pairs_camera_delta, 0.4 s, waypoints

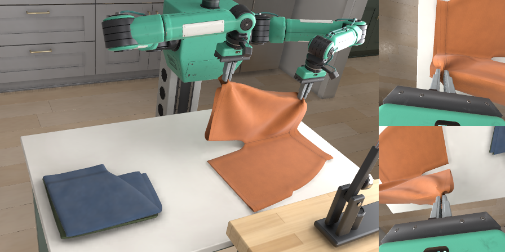R 126 -165 1398, -16 79 59, -89 14 -44, 4. L 441 -120 1621, -16 79 59, -89 14 -44, 10. Base. Camera 885, 12 -84 -53

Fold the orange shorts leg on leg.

R: position x=-10 y=-13 z=+18 rotation rx=+0.1 ry=+0.0 rz=+0.1 grip=+1 | L: position x=-10 y=-12 z=+18 rotation rx=+0.1 ry=+0.0 rz=+0.1 grip=-4 | base forward=+24 left=-2 turn_left=+0.1
